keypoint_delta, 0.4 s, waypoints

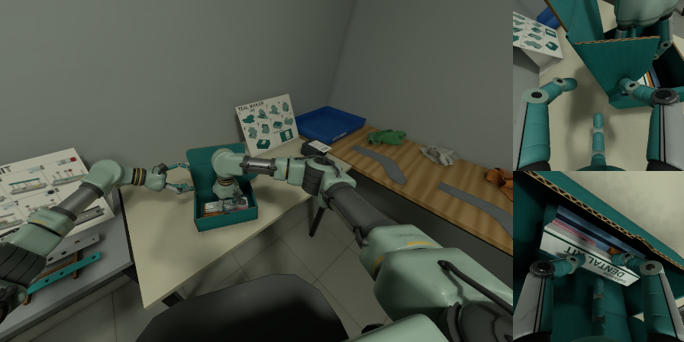R -122 553 454, -12 98 15, -96 -8 -26, 44, tips 0 -30 146, 26 15 147, -26 15 147. L -270 472 491, 74 53 42, 50 0 -87, 71, tips 0 43 146, 38 -22 147, -37 -22 146. Base. Camera 1414, 0 65 76, 100 0 0

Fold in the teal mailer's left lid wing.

R501503501502500499494499496t500498502i500500500m500500500 L538503540503500491502500501t500502500i500500500m500500500 B500501500
